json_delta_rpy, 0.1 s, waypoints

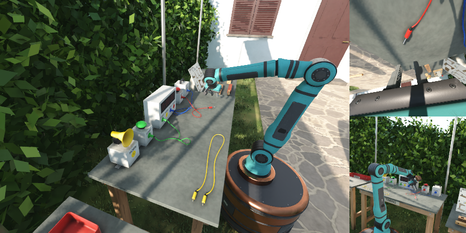R 473 -158 124, -12 -59 -80, 98 -20 0, 32. Camera 291 1038 618, 34 -79 -51, -91 -41 1

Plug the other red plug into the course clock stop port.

{"arm": {"position": {"x": -15.0, "y": -2.2, "z": -8.0}, "rotation": {"roll": -0.4, "pitch": 0.3, "yaw": -11.5}}}
